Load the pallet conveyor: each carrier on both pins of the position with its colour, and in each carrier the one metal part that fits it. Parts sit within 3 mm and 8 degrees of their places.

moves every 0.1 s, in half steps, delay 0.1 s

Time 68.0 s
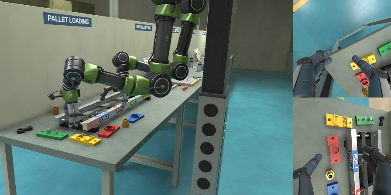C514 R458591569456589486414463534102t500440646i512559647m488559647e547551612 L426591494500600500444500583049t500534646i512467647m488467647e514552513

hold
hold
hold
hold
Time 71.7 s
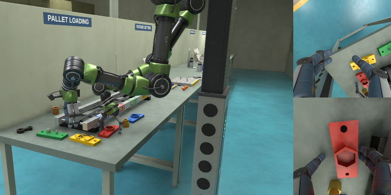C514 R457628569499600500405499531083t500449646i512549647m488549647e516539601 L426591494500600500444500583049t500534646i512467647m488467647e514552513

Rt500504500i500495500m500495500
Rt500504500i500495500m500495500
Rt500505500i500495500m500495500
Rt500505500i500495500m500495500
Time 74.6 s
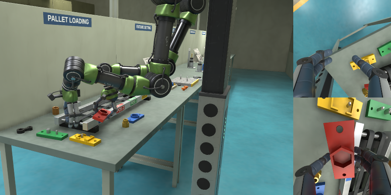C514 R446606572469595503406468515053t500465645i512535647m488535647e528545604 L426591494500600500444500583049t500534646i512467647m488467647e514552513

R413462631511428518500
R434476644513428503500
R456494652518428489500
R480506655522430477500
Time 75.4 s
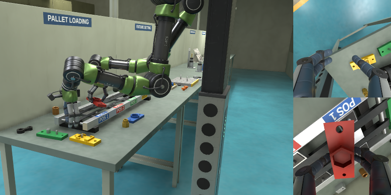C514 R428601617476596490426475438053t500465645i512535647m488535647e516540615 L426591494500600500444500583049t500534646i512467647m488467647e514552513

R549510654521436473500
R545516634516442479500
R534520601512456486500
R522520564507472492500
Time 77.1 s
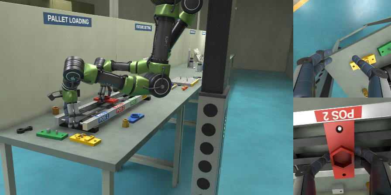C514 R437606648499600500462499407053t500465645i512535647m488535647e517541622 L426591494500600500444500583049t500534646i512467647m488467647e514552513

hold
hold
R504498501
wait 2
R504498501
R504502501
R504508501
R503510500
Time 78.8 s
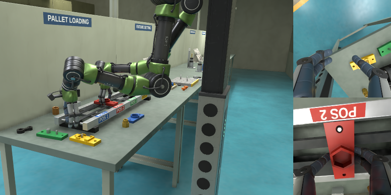C514 R438611648499600500462499407053t500465645i512535647m488535647e517541622 L426591494500600500444500583049t500534646i512467647m488467647e514552513

hold
hold
R503500500498500499500t500509499i500492499m500492499 L510502516500502500500
R503498500t500499500i500499500m500499500 L518506537500504500500
R503494500t500499500i500502500m500502500 L532514570498508499500
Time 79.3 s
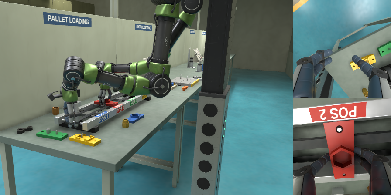C514 R438611648499600500462499407053t500465645i512535647m488535647e517541622 L426591495500600500444500583049t500534646i512467647m488467647e514552513

R504486501t500498500i500503500m500503500 L542520595498510499500
R503472503t500497500i500504500m500504500 L551524615498512499500
R505458504t500492500i500508500m500508500 L557524623498512499500
R513454509499502502500t500488500i500511500m500511500 L559526625500514500500
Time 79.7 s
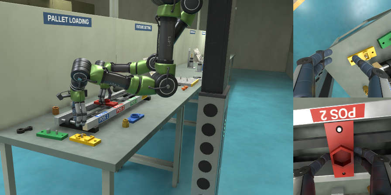C514 R438610648500600499462499407058t500462645i512537647m488537647e517541622 L431593506501600499448501585049t500534646i512467647m488467647e523552516

R527454521t500491500 L559526625501514498500
R554452541500506500500 L559526625501514498500
R581448565498508499500 L561526625501514498500
R607456582498510499500 L561526625501516498500
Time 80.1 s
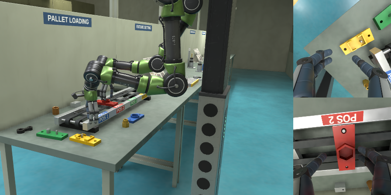C514 R441602651499600499461498408079t500451645i512547647m488547647e521543623 L441598529502600498456503590050t500534646i512467647m488467647e534551515

R623468590498510499500 L563526623502516501500
R631480593501510498500 L563526623503516500500
R634486592501512498500 L563526623503516500500
R634488590501512498500 L563526623503516500500
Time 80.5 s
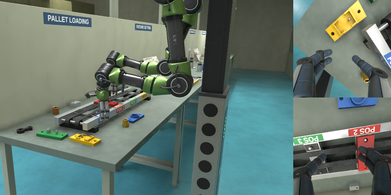C514 R460595665499600498456498410080t500451645i512548647m488548647e535548625 L451603550502600497464503593050t500534646i512467647m488467647e539550509

R634488590501512498500 L564526622504516501500
R633488588501510498500 L564526622504516501500
R635488588504510498500 L565526620504514501500
R634488587504510498500 L565526620504514501500
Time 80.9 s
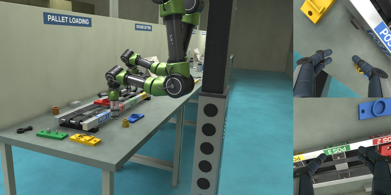C514 R480594679499600498451498413080t500451645i512548647m488548647e548551625 L460607568501600498472503596050t500534646i512467647m488467647e536550503

R629488580504512498500 L562524615504514501500
R607490566 L552520595504512501500
R579492547501506498500 L539514571503508500500
R545494528503504500500 L524508539
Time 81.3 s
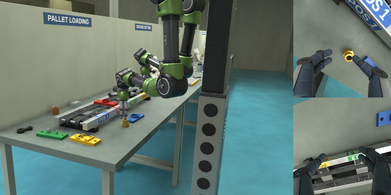C514 R504592694499600499445499417080t500451645i512548647m488548647e556552622 L472612589500600499481501598050t500534646i512467647m488467647e528551504

L511502518503502500500
hold
hold
hold
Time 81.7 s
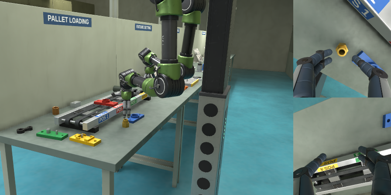C514 R509591698499600500443500418080t500451645i512548647m488548647e558552622 L475613595500600500483500598050t500534646i512467647m488467647e526552506

hold
hold
R500498497 L498500496
hold
L498500496
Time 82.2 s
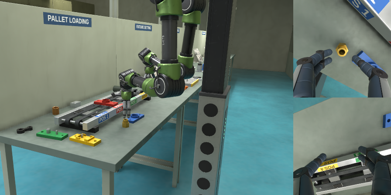C514 R509591698500600500443500418080t500451645i512548647m488548647e558552622 L475613594500600500483500598050t500534646i512467647m488467647e526552506

hold
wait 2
L501514498t500495500i500505500m500505500
L503528500
L503538500t500495500i500505500m500505500
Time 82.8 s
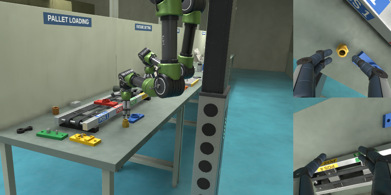C514 R509591698500600500443500418080t500451645i512548647m488548647e558552622 L474613594500600500483500598048t500533646i512468647m488468647e526552506

L503536500t500494500i500505500m500505500
L501532498t500494500i500505500m500505500
L501526498t500494500i500505500m500505500
Lt500494500i500505500m500505500
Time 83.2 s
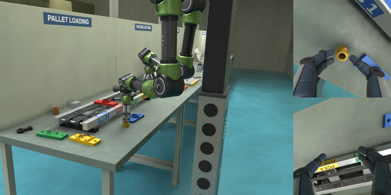C514 R509591698500600500443500418080t500451645i512548647m488548647e558552622 L475620594500600500483500598035t500526646i512474647m488474647e526552506

L501506498t500494500i500505500m500505500
Lt500499500i500505500m500505500
Li500505500m500505500
Lt500495498i500503499m500503499
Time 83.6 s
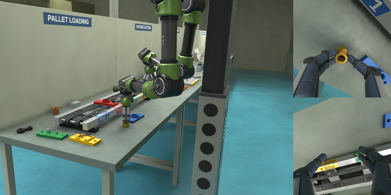C514 R509591698500600500443500418080t500451645i512548647m488548647e558552622 L475621594500600500483500598025t500522646i512480647m488480647e526552507

Lt500487496i500506498m500506498
R501500498 Lt500481493i500510496m500510496
Lt500481492i500512495m500512495
L501496498t500482493i500514495m500514495
L501488498t500483493
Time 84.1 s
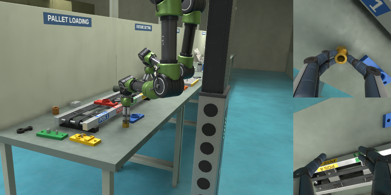C514 R509591698500600500443500418080t500451645i512548647m488548647e558552622 L475622595500600500483500598021t500518645i512480647m488480647e526552507

L499478504500502500500t500484494
L494464513
L481446534
L465424559
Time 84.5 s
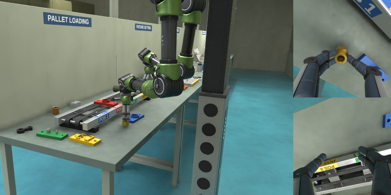C514 R509591698500600500443500418080t500451645i512548647m488548647e558552622 L474618596500600500483500599021t500518645i512481646m488480647e525552507

L449408586500502500500
L439402601
L434406610500504500500
L427412612502502501500
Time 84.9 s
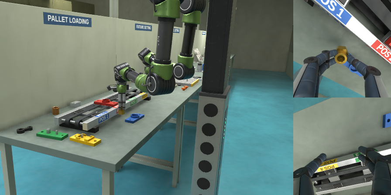C514 R509591698500600500443500418080t500451645i512548647m488548647e558552622 L467606607500600500484500599021t500518645i512481646m488480647e518552518

L422424615503502503500
L415440617505502504500
L412464617505502507500
L412488617506502508500
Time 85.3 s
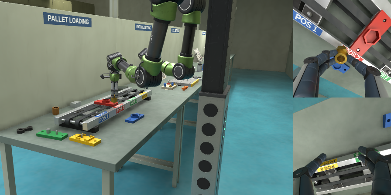C514 R509591698500600500443500418080t500451645i512548647m488548647e558552622 L452593630499600501486499599021t500518645i512481646m488480647e505548538

L424508601506500508500
L443518575506500508500
L466518545
L486510519
